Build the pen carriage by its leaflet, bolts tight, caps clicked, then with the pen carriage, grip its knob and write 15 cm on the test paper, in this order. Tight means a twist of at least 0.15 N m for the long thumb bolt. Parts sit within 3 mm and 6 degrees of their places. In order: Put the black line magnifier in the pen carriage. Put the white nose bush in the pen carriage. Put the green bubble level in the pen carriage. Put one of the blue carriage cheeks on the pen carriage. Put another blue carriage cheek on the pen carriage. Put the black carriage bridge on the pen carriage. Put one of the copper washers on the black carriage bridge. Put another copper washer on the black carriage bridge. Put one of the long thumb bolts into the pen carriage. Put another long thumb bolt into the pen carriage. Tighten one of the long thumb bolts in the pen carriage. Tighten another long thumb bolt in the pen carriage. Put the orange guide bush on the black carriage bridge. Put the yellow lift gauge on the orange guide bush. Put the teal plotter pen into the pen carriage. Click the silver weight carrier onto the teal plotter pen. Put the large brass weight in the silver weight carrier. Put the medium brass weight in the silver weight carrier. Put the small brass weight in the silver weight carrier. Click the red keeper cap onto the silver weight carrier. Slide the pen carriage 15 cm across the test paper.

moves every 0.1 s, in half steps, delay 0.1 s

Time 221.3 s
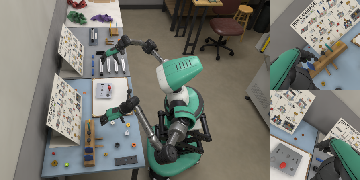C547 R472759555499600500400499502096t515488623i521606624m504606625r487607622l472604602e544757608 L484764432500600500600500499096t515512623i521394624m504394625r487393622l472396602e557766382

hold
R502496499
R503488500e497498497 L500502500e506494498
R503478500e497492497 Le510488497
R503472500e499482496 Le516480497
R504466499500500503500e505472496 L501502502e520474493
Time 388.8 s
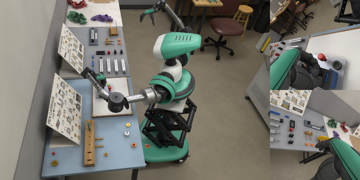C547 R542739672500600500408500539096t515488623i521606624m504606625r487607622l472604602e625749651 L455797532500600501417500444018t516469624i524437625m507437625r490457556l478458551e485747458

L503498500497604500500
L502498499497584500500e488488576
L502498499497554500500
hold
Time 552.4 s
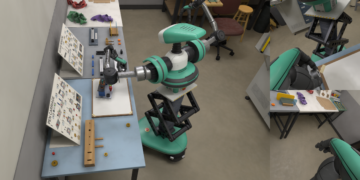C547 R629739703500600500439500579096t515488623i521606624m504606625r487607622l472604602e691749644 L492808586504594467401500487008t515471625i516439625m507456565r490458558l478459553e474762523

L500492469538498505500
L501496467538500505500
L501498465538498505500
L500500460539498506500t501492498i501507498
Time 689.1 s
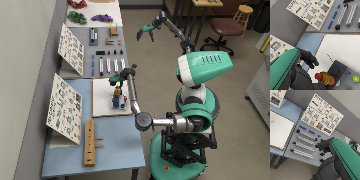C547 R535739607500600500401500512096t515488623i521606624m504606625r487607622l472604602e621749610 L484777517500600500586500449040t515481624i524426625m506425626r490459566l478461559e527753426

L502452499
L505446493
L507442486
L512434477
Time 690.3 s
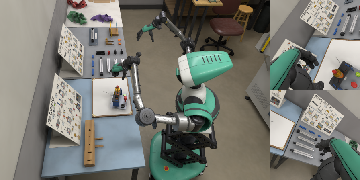C547 R535739607500600500401500512096t515488623i521606624m504606625r487607622l472604602e621749610 L489748509500600500586500448040t515481624i524426625m506425626r490459566l478461559e528740423

hold
L500500500
hold
hold
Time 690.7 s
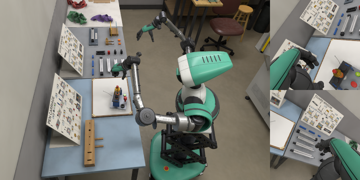C547 R535739607500600500401500512096t515488623i521606624m504606625r487607622l472604602e621749610 L489748509500600500586500448040t515481624i524426625m506425626r490459566l478461559e528740423

hold
hold
hold
hold
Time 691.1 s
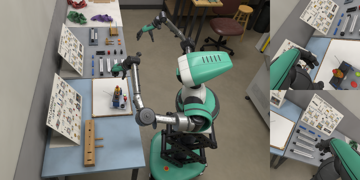C547 R535739607500600500401500512096t515488623i521606624m504606625r487607622l472604602e621749610 L489748509500600500586500448040t515481624i524426625m506425626r490459566l478461559e528740423

done
